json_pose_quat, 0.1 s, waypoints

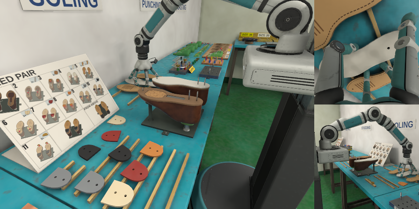R 696 -117 821, 0 0 -100, -17 99 0, 74, tips 0 -45 146, 107 -35 135, 26 36 146, -26 37 147, -108 -35 133. Base. Camera 208 773 1209, 36 -80 -48, -91 -40 -1
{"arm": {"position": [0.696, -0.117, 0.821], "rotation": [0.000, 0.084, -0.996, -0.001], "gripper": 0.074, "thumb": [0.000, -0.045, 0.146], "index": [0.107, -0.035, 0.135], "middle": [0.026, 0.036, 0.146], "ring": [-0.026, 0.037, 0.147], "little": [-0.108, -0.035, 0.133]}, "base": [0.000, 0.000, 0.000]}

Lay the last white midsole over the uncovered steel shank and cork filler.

{"arm": {"position": [0.696, -0.117, 0.829], "rotation": [-0.001, 0.083, -0.997, -0.002], "gripper": 0.059, "thumb": [0.000, -0.041, 0.145], "index": [0.107, -0.035, 0.134], "middle": [0.025, 0.034, 0.146], "ring": [-0.025, 0.034, 0.146], "little": [-0.103, -0.034, 0.137]}, "base": [0.000, -0.001, 0.000]}
